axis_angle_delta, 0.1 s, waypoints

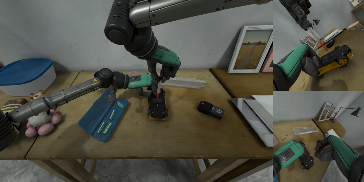R 551 -39 179, 8 -6 -100, 49 -87 9, 2, tips 15 39 124, 24 58 126, 6 54 125, -10 43 56, -22 41 51. L 607 -37 50, 11 -59 -80, -11 80 -60, 0, tips 21 -44 80, 17 -50 125, 6 -44 74, -10 -40 66, -22 -39 60. Base. Head 5 25. Camera 223 8 416, 74 7 -67, 8 -100 -2

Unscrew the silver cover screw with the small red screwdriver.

right position: -0.2 0.0 0.0; rotation: -0.55 -0.59 0.59 0.9; gripper: 0.0; thumb: 0.1 0.6 -0.2; index: -0.2 -0.8 -0.3; middle: 0.0 -0.1 0.0; ring: 0.0 0.0 0.0; little: 0.0 0.0 0.0
left position: 0.0 0.0 -0.2; rotation: 0.64 0.59 0.50 1.0; thumb: 0.1 0.0 0.1; index: -0.1 -0.3 0.0; middle: 0.0 0.0 0.0; ring: 0.0 0.0 0.0; little: 0.0 0.0 0.1
base: 0.0 0.0 0.0
head: -0.2 0.0
